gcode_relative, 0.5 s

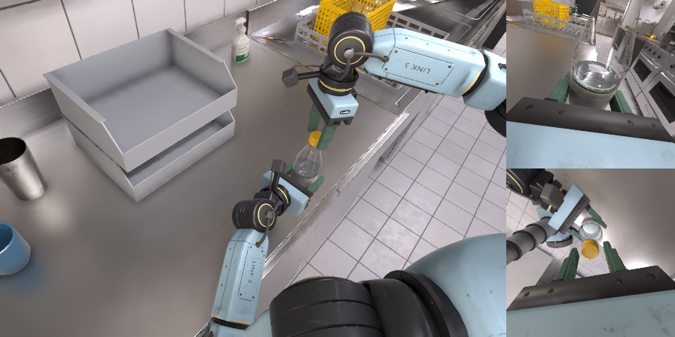R 440 128 248, -1 0 -100, 98 18 -1, 46. L 451 115 108, 69 -70 -18, -71 -70 1, 61. Camera -41 342 698, 65 -12 -75, -7 -99 10

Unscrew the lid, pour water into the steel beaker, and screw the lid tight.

T1 G91 G1 X-0.5 Y0.2 Z-0.7 A0.0 B0.0 C0.0 S27.8
T2 G91 G1 X0.0 Y0.0 Z0.0 A0.0 B0.0 C0.0 S56.6
